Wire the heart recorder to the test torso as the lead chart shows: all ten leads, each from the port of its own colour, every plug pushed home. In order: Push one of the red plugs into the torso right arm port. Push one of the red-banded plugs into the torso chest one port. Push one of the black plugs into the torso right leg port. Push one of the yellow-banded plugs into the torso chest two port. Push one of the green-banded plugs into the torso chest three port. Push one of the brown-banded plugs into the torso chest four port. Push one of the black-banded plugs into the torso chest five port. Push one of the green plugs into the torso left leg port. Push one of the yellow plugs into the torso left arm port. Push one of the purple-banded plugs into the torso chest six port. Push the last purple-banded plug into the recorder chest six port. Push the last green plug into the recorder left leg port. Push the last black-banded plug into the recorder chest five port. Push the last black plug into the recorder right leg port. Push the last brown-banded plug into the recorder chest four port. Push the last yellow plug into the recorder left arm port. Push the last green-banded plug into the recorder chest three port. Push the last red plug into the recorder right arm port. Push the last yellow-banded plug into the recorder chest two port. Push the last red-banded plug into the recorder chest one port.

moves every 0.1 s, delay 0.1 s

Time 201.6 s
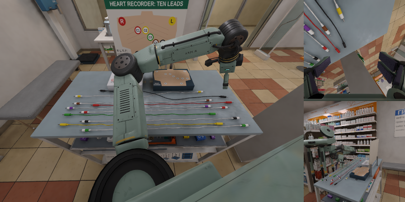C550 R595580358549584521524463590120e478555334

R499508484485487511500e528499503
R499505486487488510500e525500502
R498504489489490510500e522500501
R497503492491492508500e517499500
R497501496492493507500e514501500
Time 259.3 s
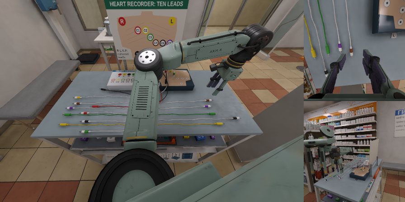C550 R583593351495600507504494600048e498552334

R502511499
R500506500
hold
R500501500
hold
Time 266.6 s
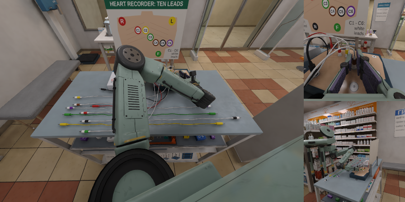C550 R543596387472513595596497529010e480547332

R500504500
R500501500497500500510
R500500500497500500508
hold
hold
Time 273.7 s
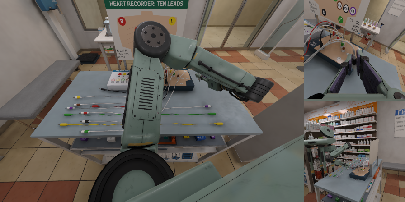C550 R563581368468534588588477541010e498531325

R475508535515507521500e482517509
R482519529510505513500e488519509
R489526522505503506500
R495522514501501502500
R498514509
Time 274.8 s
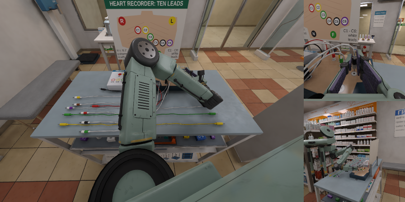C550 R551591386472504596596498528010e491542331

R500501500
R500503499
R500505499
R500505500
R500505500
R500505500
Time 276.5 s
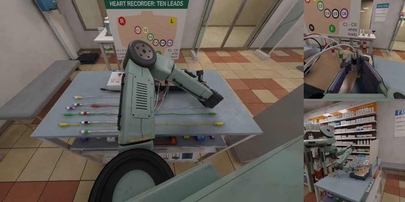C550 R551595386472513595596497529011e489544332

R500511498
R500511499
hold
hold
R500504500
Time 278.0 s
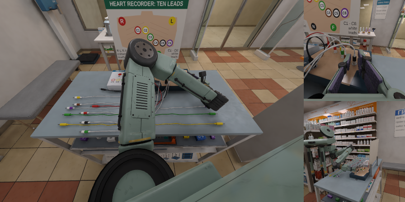C550 R554593379472516595596498528019e491541331

R514487467487491481500e508495498
R514498471485490478500e507499500
R514503474485490478500e505505502
R514505476484489477500e503509504
R514505476483488477500e502512505
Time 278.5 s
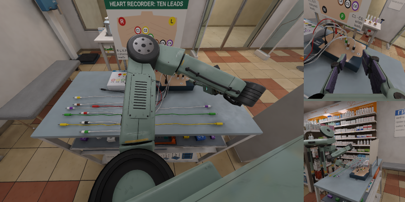C550 R561586361470545584587476544048e493539330

R513505475484487479500e502504502
R513506475484486481500e503500500
R514504475483485481500e503496498
R514505475483484482500e501497499
R514504475483483484500e502505502
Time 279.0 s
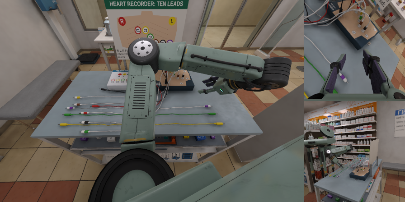C550 R569589347477578558559464572048e495541331

R514505474482482485500e503515506
R514505475482482486500e502518507
R514504475482482487500e499508503
R513504476482482488500e495500500
R512505479483483489500e493506502
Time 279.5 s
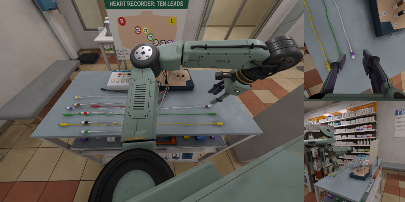C550 R577591333488597522522480596048e496546332

R509513484487487491500
R507520488491491493500
R504518493495495496500
R501512498
R500506500
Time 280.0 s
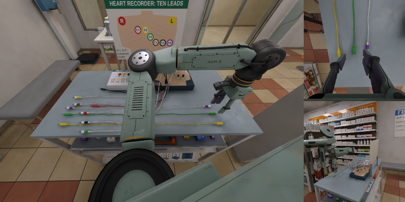C550 R581598325500600500499500600048e493552334

R500503500
hold
hold
hold
R495507500500500500469
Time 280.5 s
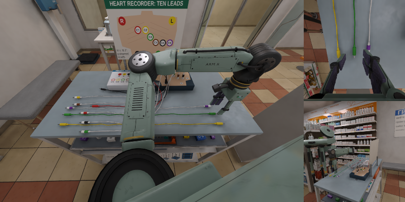C550 R581599325500600500498500600048e493553335

R491514500500501500500
R490518500
R491519500e489506501
R493517500
R496513500
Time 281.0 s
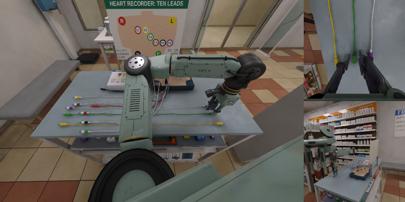C550 R577608325500600500499500600021e488557336

R499511500
R500509500500500500483
R500505500
hold
hold
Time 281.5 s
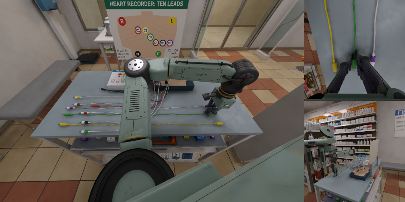C550 R576612325500600500499500600012e487559336

hold
hold
hold
hold
R500491501
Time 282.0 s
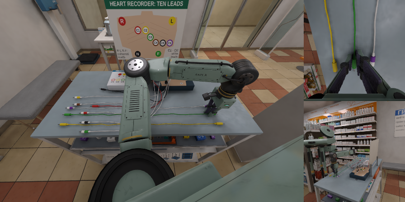C550 R576612325500600500499500600011e487559336

R500477501
R498458503502503502500e504474494
R496446507506506504500
R491456513513512508500
R487473519518517511500
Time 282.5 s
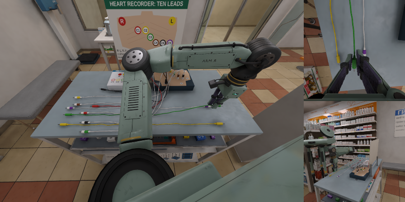C550 R575593327497600507506493600011e488550334

R485486522520519513500
R484492523522520514500e499477490
R485494523522520514500
R485494523521519515500
R485494523520517516500
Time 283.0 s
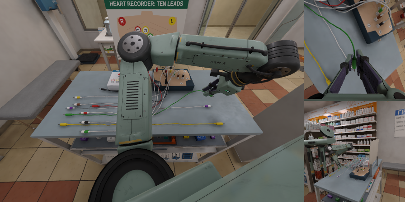C550 R567586339483586547546464581011e489537329

R484494524520517518500
R484494523520515520500e498489494
R485494523519514521500e500494497
R486494522519512522500e501493496
R484493522519511523500e500499499
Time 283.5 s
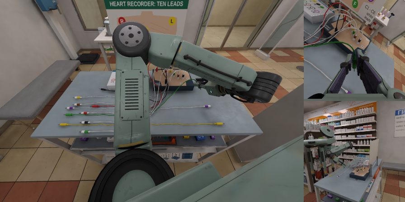C550 R558583352476555580579464549011e488531325

R485493521519510523500e501498499
R485495522519508523500e501500500
R486499524518508523500e499505503
R486507526516508521500e498509504
R489518524511505514500e495518510
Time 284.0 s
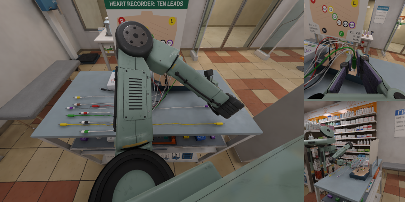C550 R550581365476513596596491525010e487531325

R493526520505503506500e496525512
R496523515
R498513508
R500506503
hold
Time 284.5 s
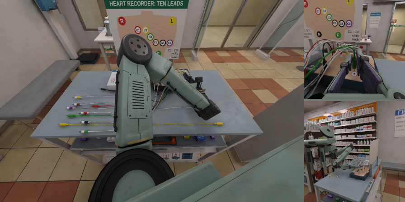C550 R547591373479503598598498521010e486539329

R500501501
hold
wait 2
R500501500
R500504500
R500505500
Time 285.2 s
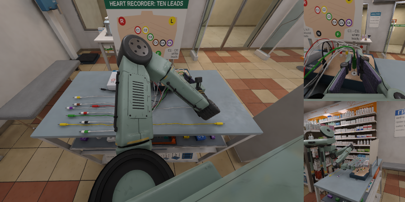C550 R547591373479504598598498521010e486539329

R500505500
R500504500
R500505500
R500504500
hold
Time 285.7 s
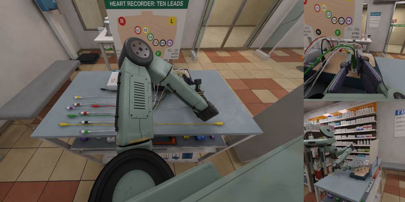C550 R547594374479503598598498521010e487541330

hold
R500502500499499501500
R500503500496499500500
R500503499493500499500
R500505499491501498500
R500507498491501499500
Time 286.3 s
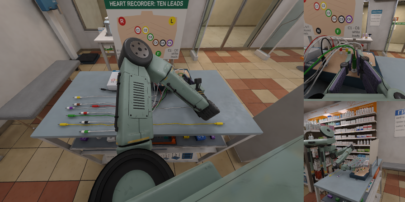C550 R547594374478507597598498522011e486541330

R500507498
R500509498497500500500
R500510499
R500511499
R499509499
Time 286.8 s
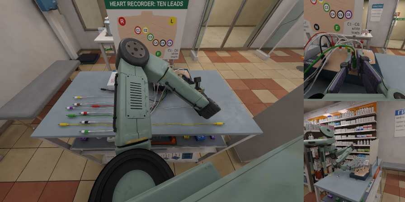C550 R547596374479513597598498521011e484542331

hold
hold
R500504500
R500501500497500500510
R500500500497500500508
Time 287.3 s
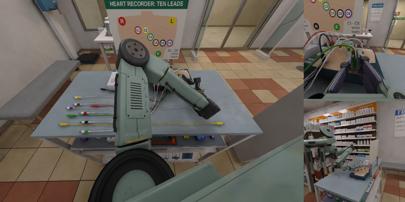C550 R547596374479514597598498521011e484542331

hold
hold
R500500498
R501498491
R504494481500500500529e508495499
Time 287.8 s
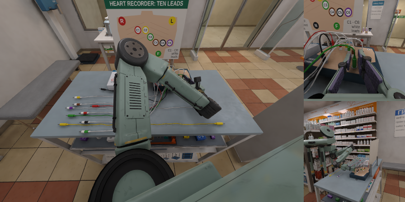C550 R547596373479516597598498521019e483542330

R507480470499499499500e512484494
R510468463498498496500e515468486
R514474463492495489500e516470486
R517488467486491482500e513487493
R519499471483489478500e510501501
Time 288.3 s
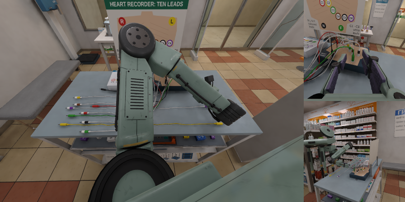C550 R553586356477526594596489526047e489532326

R518503473483489477500e507509505
R518505475483489478500e505514508
R518505475483488478500e506517509
R519506474482486479500e507518509
R519506474482486480500e507508504
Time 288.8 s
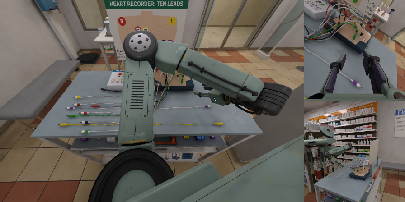C550 R562587341477563574577465553048e493536328

R519505474482485482500e507500500
R518504474483483483500e507505502
R518505473482482484500e509514506
R518505474481481486500e508517507
R518504474481481487500e508516506
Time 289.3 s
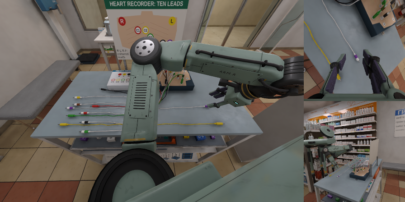C550 R573590326484589542543468584048e497541330

R518504474481481488500e506517506
R517504476482482489500e502511504
R516507478483483490500e497503501
R513513482486486492500e494504502
R509519487490490494500
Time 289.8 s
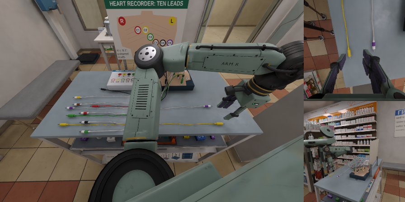C550 R582592313496600507506493600048e499547333

R505518494495495496500
R501512499
R500506500
R500502500500500500500
R500501500
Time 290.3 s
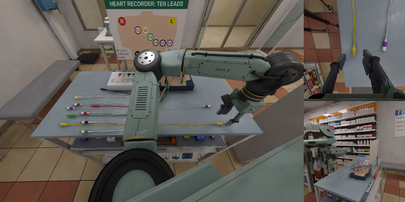C550 R584599311500600500500500600048e498551334

hold
hold
hold
R496507500500500500469
R491514500
R489518500
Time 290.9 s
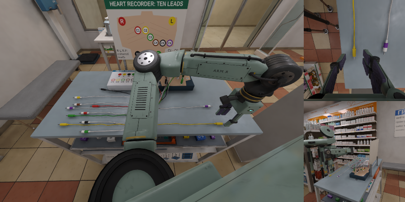C550 R583602311500600500499500600046e497552335

R491519500
R494517499
R497514499e496504501
R499511500
R500508501500500500483
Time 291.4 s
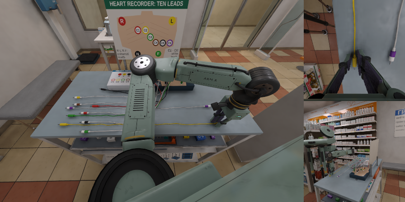C550 R579610310500600500499500600017e493557336

R500505500
hold
R500502501
hold
hold
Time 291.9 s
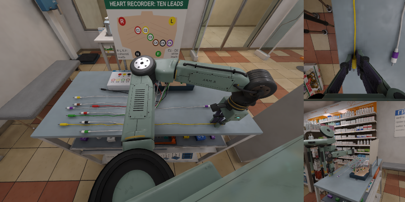C550 R579612310500600500500500600011e493558336

hold
hold
R500491501
R500478502500501500500
R499459506502503502500e502477494
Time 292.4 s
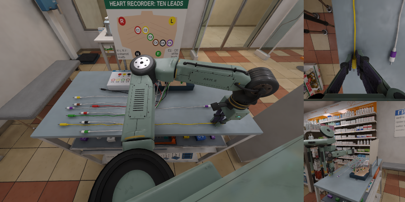C550 R579609311500600500500500600010e493557336

R497447513506505504500e505468491
R494455527512510508500e508468490
R492472542517516512500e509473490
R491485550520519514500e507478491
R490492550521519514500e503483492
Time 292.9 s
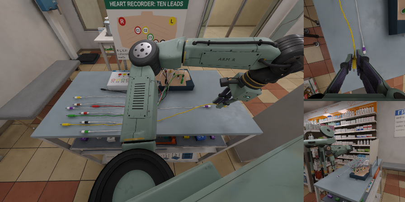C550 R576589325489597520520482596010e496543331

R489494551522519515500e501485493
R489494551522518516500e500485493
R490494552521518518500e500485493
R490494551520517519500e500487493
R490494553520515521500
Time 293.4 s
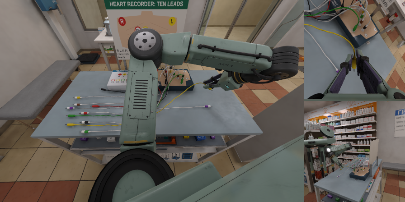C550 R571585353475576560559463572010e496535328

R489494552519514522500e501501500
R490494550519513523500e501506503
R490494551519511524500e501509505
R491493549519510524500e501513507
R491495548518510524500e498515507
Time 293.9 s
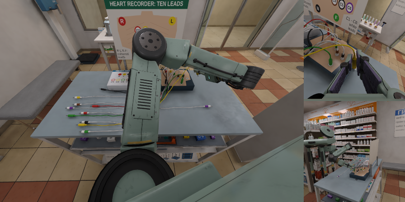C550 R565581380467538586586475544010e497535328

R490502549517509523500e496519509
R490510548515508521500e497520509
R492520539510506514500e499519508
R494526526505503506500e501516506
R497522515
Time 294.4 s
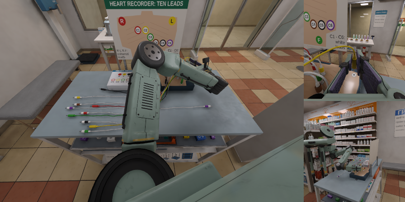C550 R560586404471505596596497529010e496544332

R498515508500501501500
R499507503
R500503501
hold
hold
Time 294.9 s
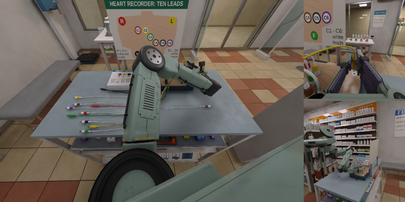C550 R559591407472504596596498528010e497548333

R500501500
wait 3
R500501500
R500503500
R500504500
R500505500
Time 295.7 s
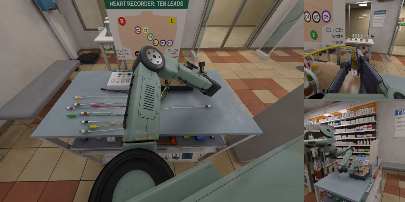C550 R559592407472504596596498528010e497549334

R500505500
R500505500
R500504500
R500503500
hold
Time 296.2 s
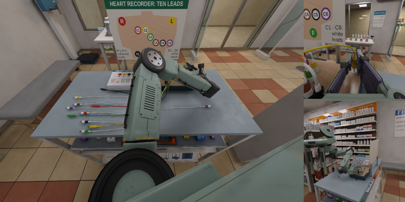C550 R559594407472503596596498528010e497550334

hold
R500502499498500499500
R500503499495500499500
R500504498492500498500
R500506498491500498500
R500508498492500499500
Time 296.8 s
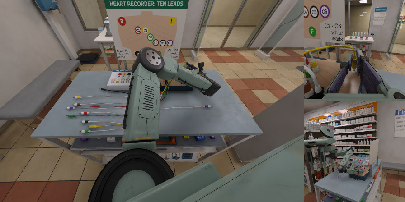C550 R559594408472509596596498528011e496550334

R500510499
R500509498
R500511498
R500511499
hold
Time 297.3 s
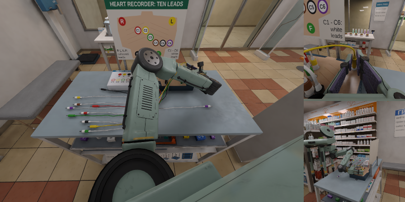C550 R559596408472513595596498528010e495550334

R500507499
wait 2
R500503499
R500501500497500499510
R500500500498500499508
R500499500499500500500
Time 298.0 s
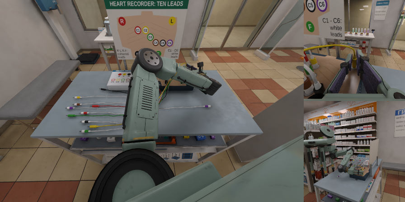C550 R559597407472515595596498528012e495550334

hold
R500499499
R502498491
R505494482e503491497
R508481472499500499500
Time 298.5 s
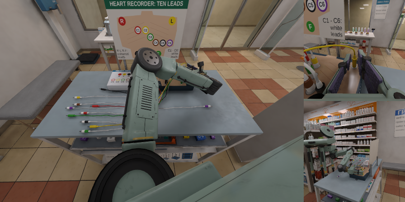C550 R559596406472516595596498528019e495550334

R510469465498499497529
R510474462493495490500
R510488464487491482500
R510498467484490478500e501507503
R508503470484490478500e500510504
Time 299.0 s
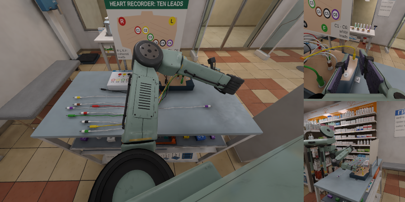C550 R565585387470530591593487535031e496544332

R508505471484489478500e500512504
R508506472484489478500e500504501
R509506470483487479500e500494498
R509504469483486480500e501494498
R510505469483485481500e500495498
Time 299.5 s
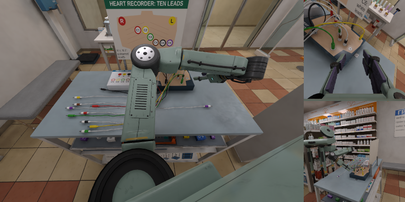C550 R569588371473566570573466559048e495546333

R509506470482484482500e499497499
R509505470482483484500e500505502
R509504470481482484500e499505502
R509505470481482486500e497501500
R508504470481481487500e496505502
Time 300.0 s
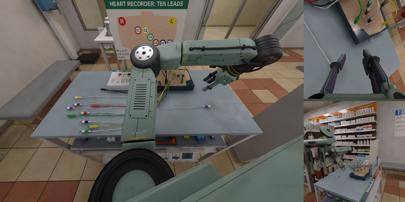C550 R574590354483591538540471587048e495546333

R509504471481482488500e495514505
R508506475483484489500e495518506
R506513480487487491500e491518505
R504519486490491494500
R502518493494495497500
